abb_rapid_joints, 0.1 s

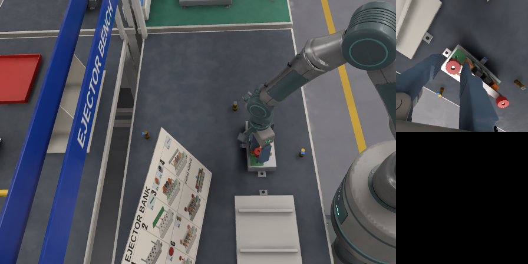R joints 15 29 123 1 27 132, 460 -110 109, 1 1 -100, 54 -84 0, 42. Torso joints 269. Base. Camera 469 580 1227, 15 -54 -83, -98 -18 -6
MoveAbsJ [14.6,28.8,123.5,1.0,27.3,132.0], vmax, fine, tool0;
g_MoveTo 41.5;
Set_torso [269.3];
Set_base [0.0,0.0,0.0];

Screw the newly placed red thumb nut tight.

MoveAbsJ [13.5,29.2,122.6,0.6,27.6,104.0], vmax, fine, tool0;
Set_base [0.0,0.1,0.0];
